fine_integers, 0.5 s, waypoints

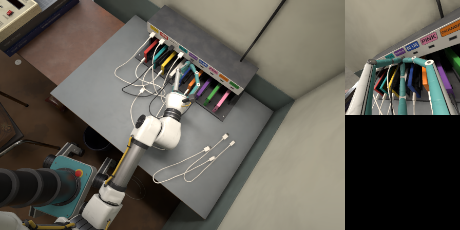R 618 -436 146, 99 4 -9, -6 -48 -88, 5, tips 0 -10 198, 6 4 198, -7 5 198. Base. Camera 180 -464 841, 32 3 -95, 33 -94 8
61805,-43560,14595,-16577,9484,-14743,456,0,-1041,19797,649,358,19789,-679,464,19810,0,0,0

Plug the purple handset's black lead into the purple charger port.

62146,-43685,14606,-16620,9328,-14613,0,-100,-359,19551,196,146,19601,103,-238,19429,4,4,0
